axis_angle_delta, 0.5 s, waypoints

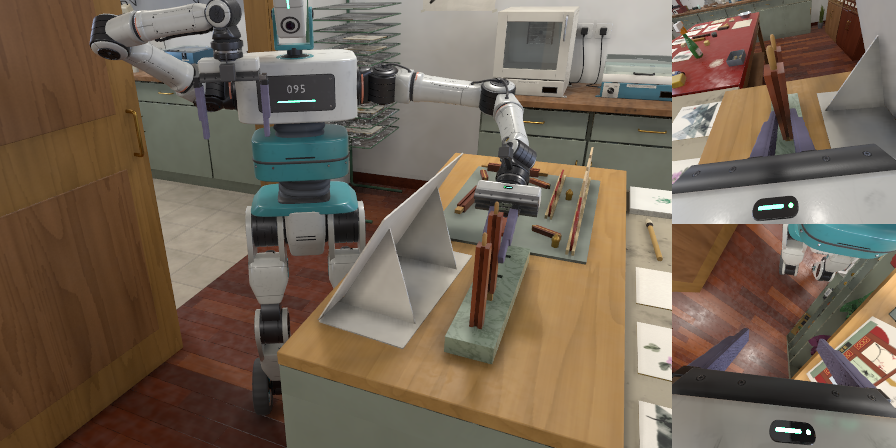R 347 -136 328, 0 0 -100, 0 100 0, 128. L 646 388 138, 75 -40 -53, -48 -88 -1, 23. Base. Camera 1600 46 663, -91 3 -42, 5 100 -3

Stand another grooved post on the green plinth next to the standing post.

right position: 0.0 0.0 0.0
left position: 0.0 0.0 -1.6; rotation: 0.17 0.32 -0.93 0.6; gripper: 4.0
base: 0.0 0.0 0.0
